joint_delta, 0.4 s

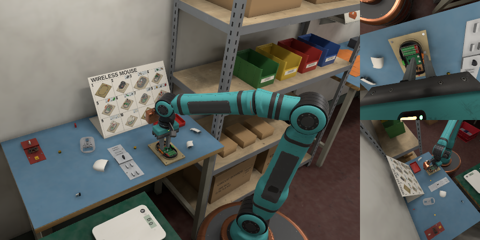R joints -6 -11 121 0 70 32, 524 49 864, 0 0 -100, 43 90 0, 20. Camera -23 1036 1829, 36 -73 -58, -87 -49 8

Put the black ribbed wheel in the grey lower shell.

R432609386501506567500
